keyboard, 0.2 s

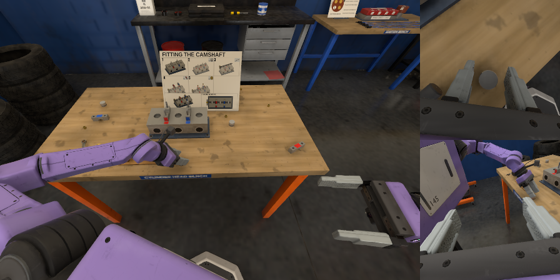R 247 339 114, -98 17 14, 14 -1 99, 94. L -120 578 393, 44 81 38, 65 0 -76, 47. Base. Head 22 50. Camera 618, 0 76 65, 100 0 0

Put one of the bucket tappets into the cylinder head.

L> a1 f2
